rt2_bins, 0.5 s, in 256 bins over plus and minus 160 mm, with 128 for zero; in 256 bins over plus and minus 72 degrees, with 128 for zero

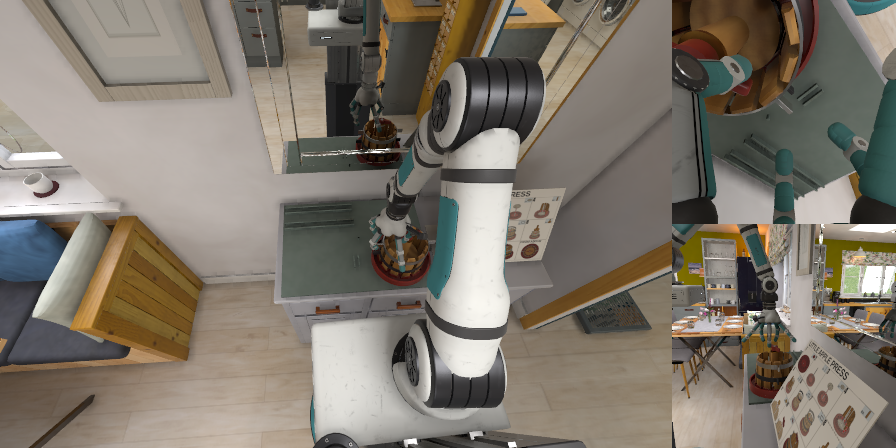R 478 -38 199, 0 0 -100, 14 99 0, 85, tips 0 -52 147, 112 -37 130, 29 40 147, -29 40 147, -113 -37 129. Base. Camera 12 181 1017, 55 -5 -83, -9 -100 0

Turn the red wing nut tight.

0 162 107 128 128 128 146 121 128 129 127 128 128 128 128 128 128 128 128 128 128 128 128 128 128 128
